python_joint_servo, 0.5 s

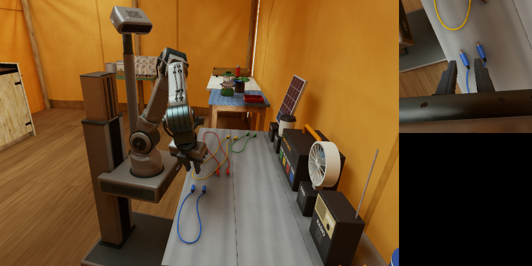R joints -1 21 -62 106 32 87 -151, 360 -249 95, 6 40 -91, 98 -18 -1, 25. Torso joints 332. Base. Camera 549 -934 511, -22 90 -37, 97 25 2
arm.servo_j([-0.009, 0.367, -1.088, 1.842, 0.561, 1.514, -2.638])
arm.gripper.move(0.025)
torso.move(0.332)
base.move(0.000, 0.000, 0.000)

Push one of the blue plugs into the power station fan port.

arm.servo_j([0.116, 0.522, -0.901, 1.732, 0.575, 1.581, -2.886])
